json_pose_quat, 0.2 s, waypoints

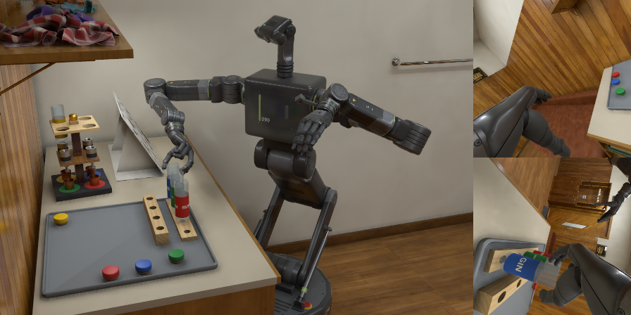R 501 -180 974, 84 4 -55, -5 100 0, 58, tips 15 10 125, 24 83 126, 6 83 125, -10 40 66, -21 39 60. L 497 289 1136, 50 0 -87, -87 0 -50, 96, tips 15 12 123, 21 -106 124, 4 -106 125, -13 -107 122, -28 -104 102. Base. Camera 1766 796 1665, -80 -46 -38, -50 86 1
{"right": {"position": [0.501, -0.180, 0.974], "rotation": [0.476, -0.021, 0.879, 0.010], "gripper": 0.058, "thumb": [0.015, 0.010, 0.125], "index": [0.024, 0.083, 0.126], "middle": [0.006, 0.083, 0.125], "ring": [-0.010, 0.040, 0.066], "little": [-0.021, 0.039, 0.060]}, "left": {"position": [0.497, 0.289, 1.136], "rotation": [0.181, -0.684, 0.683, -0.181], "gripper": 0.096, "thumb": [0.015, 0.012, 0.123], "index": [0.021, -0.106, 0.124], "middle": [0.004, -0.106, 0.125], "ring": [-0.013, -0.107, 0.122], "little": [-0.028, -0.104, 0.102]}, "base": [0.000, 0.000, 0.000]}

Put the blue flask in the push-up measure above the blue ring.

{"right": {"position": [0.501, -0.181, 0.973], "thumb": [0.015, 0.011, 0.125], "index": [0.024, 0.084, 0.126], "little": [-0.021, 0.039, 0.059]}}
